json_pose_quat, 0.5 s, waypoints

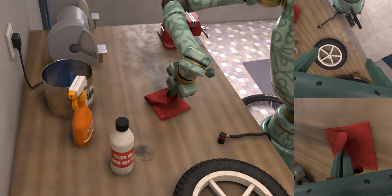R 358 -407 63, -27 -40 -88, 42 77 -48, 3. L 413 -4 431, 0 0 -100, 0 100 0, 110. Camera 1119 -65 723, -66 -38 -64, -54 84 5
{"right": {"position": [0.358, -0.407, 0.063], "rotation": [0.082, -0.245, -0.937, 0.235], "gripper": 0.003}, "left": {"position": [0.413, -0.004, 0.431], "rotation": [0.001, 0.000, -1.000, 0.000], "gripper": 0.110}}

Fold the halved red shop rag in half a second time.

{"right": {"position": [0.369, -0.386, 0.029], "rotation": [0.067, -0.243, -0.935, 0.249], "gripper": 0.004}, "left": {"position": [0.412, -0.004, 0.432]}}
